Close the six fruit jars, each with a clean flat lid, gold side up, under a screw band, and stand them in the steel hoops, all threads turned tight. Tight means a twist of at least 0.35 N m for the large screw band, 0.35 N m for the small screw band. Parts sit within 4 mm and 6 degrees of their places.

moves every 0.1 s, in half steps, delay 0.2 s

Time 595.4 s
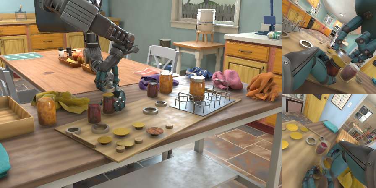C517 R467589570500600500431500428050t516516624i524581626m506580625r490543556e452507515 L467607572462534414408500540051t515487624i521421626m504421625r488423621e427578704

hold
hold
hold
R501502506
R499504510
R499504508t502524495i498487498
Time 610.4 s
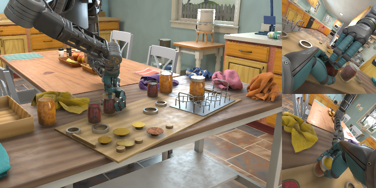C517 R467596570499600500487500599049t510516624i525579625m508581626r490543555e410504502 L467607572461534415409500542051t514486624i521420626m504420626r488421622e429578704

Rt503510499i499495500m499494499 Lt500490499i500506499m500504499r500502500
Rt498499500i500501500m500501500 Lt500501500i500499500m500499500r500499500
Rt499497500i500503500m500503500 Lt500503500i500497500m500497500r500497500
Rt500495500i500505500m500504500 Lt500505500i500496500m500496500r500495500
Rt503488500i499510500m499510500r500498504 Lt500511500i500490500m500490500r500490500
Rt504492500i498509499m499509499r500499505 Lt501508500i500493500m500493500r500492500
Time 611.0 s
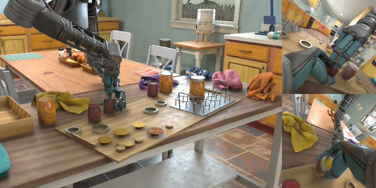C517 R467596570500600500488500599055t509514624i526583626m508584626r490543555e410504502 L467607572461534414409500541057t514489624i521417626m504417626r488419622e428578704

Rt504496500i498503499m499503499r500500506 Lt501504500i500498500m500497499
Rt503501500i499497500m499496499r500499506
Rm500495500
Rr500499503
Ri500499500r500499502
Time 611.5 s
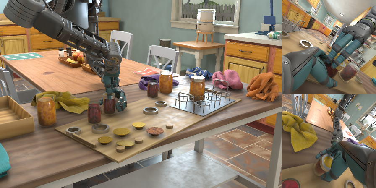C517 R467596569500600500489500599069t514506624i524589625m506589625r490541563e410504502 L467607572462534414408500540071t515497624i521410626m504410625r488410622e427578704

Rm500499500 Lt500499500
R500502500t500507500i500494500m500494500r500500501 L501498504
R500510502t500513500i500488500m500488500 L508492517
R501516506t500512500i500488500m500488500 L517486536
R501514504t500502500i499500500m500500499r500500499 L526472559
Rt501519497i499495499m499495498r500500497 L532460570
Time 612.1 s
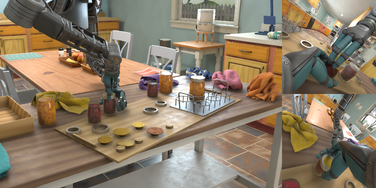C517 R467598570500600500489500599052t515514624i524580625m507581625r490540566e411504502 L468606575462534414408500540070t515496624i521411626m504410625r488410622e428578708

Rt503535491i498487498m499487496 L529442567
Rt504541488i498481497m499482496r500500497 L523424551
Rt503539488r500500497 L515412536
Rt503542485i498476495m500477494 L512406527
Rr500500497 L509406523
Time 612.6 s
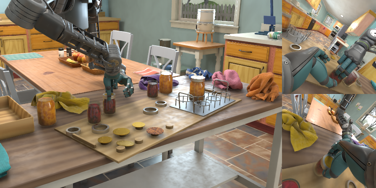C517 R467598570500600500489500599049t515516624i523580625m506580624r490540563e411504502 L475591591462535414409500540070t515496624i521411626m504410625r488410622e426577720

R500500502 L509408523
R500488502r500501497 L508426517
R504474501t503540486i498478495m499479494r500501497 L506448511
R528456498t503538488i498479496m499480495 L503472506
R556446496t502536489i499480496m500481495r500501498
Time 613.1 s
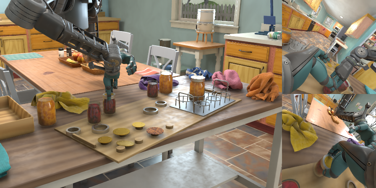C517 R467596570500600500489500599048t515517624i524579625m506580625r490541558e410504502 L478567597462535414409500541070t515496624i521411626m504410625r488410622e425577719

R580450495500506500500t502534490i499481497m500482495
R594462495500516500500t502533491i499482497m500483496r500502499e555498505
R600470494500526500500t502531492i498483497m500484496e553502507
R604470496500532498500t502530492i498484497e552504509
R601474498500534500500m500485496e548506510
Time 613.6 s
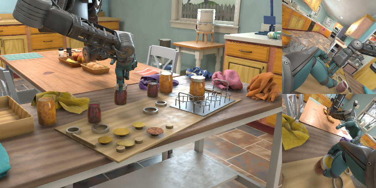C517 R486586569500600500497500600048t514516624i524579625m506580625r490543556e421504503 L478566597462535414409500541070t515496624i521411626m504410625r488410622e425577719

R601472500500534500500e550502511
R602472504500534498500t503532492m499484496e555500515
R602470506500534498500t503533491i498483497m499483496e555498517
R600470508500534498500t503534491e557500520
R601472512498534498500e560498524
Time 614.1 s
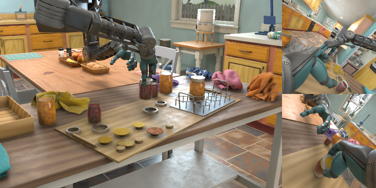C517 R513580569500600500529500596048t514516624i524579625m506580625r490544555e435505507 L478566597462535414409500541070t515496624i521411626m504410625r488410622e425577719

R599472517500536498500e562496528
R598470521500536500500e561490530
R596470525500534500500e568488537
R597470531500534498500e566486541
R596470535500536498500e565484546
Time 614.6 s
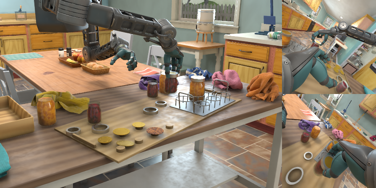C517 R543572574499600500560500580048t514516624i524579625m506580625r490544555e453503515 L478566597462535414409500541070t515496624i521411626m504410625r488410622e425577719

R592472540498534498500e564484552
R591474544498534498500e562482558
R591472546500536498500e568480567
R591476546500536498500e565486574
R589484546500534498500e562492582 Le497504496
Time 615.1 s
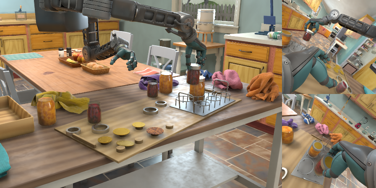C517 R566566584499600500581500559049t514516624i524579625m506580625r490544555e471499530 L478566597462535414409500541070t515496624i521411626m504410625r488410622e425576719

R581512543500534498500e556502587
R570546537498534498500 Le498494502
R543578520498534498500
R521588509500534498500
R506584499500528500500
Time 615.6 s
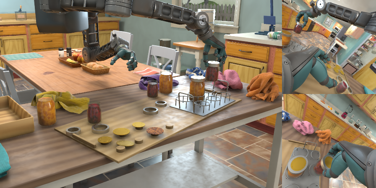C517 R587570596500600500595500530049t514516624i524579625m506580625r490544555e484501552 L478566597462535414409500541070t515496624i521411626m504410625r488410622e425576719

R502560498498520500500
R502530498498510498500
hold
R500498498500500500500
hold
